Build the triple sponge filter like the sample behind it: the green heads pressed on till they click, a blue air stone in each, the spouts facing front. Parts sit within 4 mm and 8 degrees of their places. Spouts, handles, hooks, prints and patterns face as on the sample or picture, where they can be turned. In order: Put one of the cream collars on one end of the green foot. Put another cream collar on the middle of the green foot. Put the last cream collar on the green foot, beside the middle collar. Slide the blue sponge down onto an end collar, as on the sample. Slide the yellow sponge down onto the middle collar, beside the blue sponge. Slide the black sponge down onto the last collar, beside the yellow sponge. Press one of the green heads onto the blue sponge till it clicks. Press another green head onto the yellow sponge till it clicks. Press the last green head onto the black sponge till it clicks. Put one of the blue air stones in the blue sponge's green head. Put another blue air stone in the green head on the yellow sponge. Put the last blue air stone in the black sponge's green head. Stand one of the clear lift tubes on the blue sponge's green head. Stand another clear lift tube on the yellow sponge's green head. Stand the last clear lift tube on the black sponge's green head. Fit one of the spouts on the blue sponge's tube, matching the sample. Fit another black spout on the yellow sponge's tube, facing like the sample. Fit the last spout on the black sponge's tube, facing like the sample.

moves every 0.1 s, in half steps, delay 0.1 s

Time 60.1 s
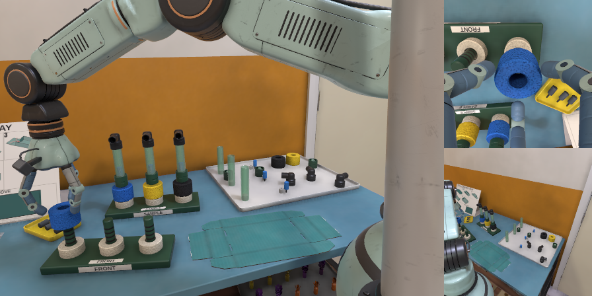C517 R411569378501600500411501545059t500462647i532519646m467519646e491479361

hold
hold
Rt500506500i495497500m505497500
Rt500512500i490494500m510494500
Rm510494500
Rt500503499i496497499m504498499
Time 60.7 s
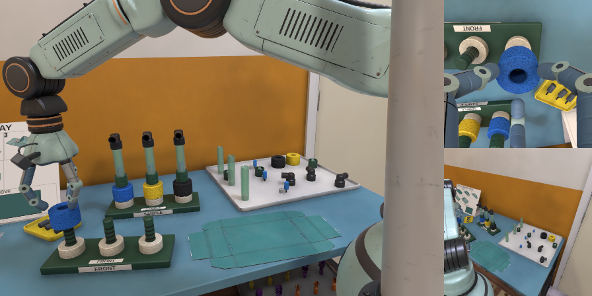C517 R411568378501600500411501545041t500472647i525515647m475514646e491479361

Rt500502500i497498500m503498500
Rt500503499i497498499m503499499
Rt500507498i493496498m507496498
Rt500501500i499499500m501499500
Rt500503499i496498499m504498499
Rt500497502i503502502m497501502
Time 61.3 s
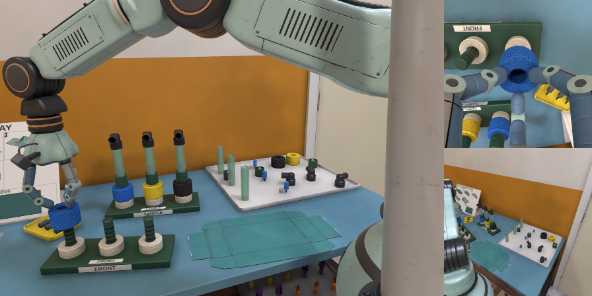C517 R411568378501600500411501545029t500477646i519511645m481511645e491479361

Rt500498501m498501501
hold
R500502500
R500508500
R500516500
R500524500
